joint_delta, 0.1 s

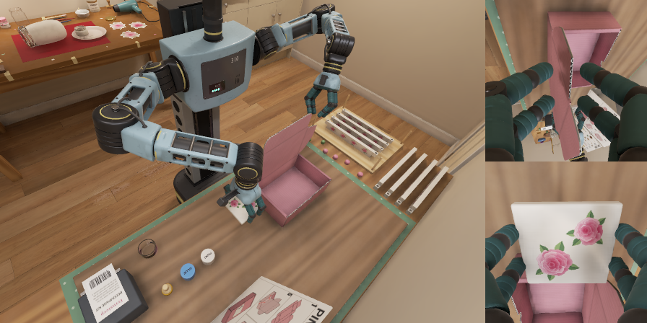R joints 107 48 -109 96 -76 82 44, 495 -220 142, -4 5 -100, -100 -1 4, 84, tips 19 -49 131, 19 51 131, -19 51 131, -19 -49 131. L joints 141 73 -125 126 -65 64 52, 421 183 255, 25 -43 -87, 97 11 22, 23, tips 19 20 131, 19 -19 131, -19 -20 131, -19 20 131. Torso joints 619. Base. Camera 741 -486 782, -45 45 -77, 65 76 6

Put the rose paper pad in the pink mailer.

R474383523438521478558485t500514500i500475500m500475500r500524500 L500501500500500500499501t500500500i500500500m500500500r500500500 B500500500
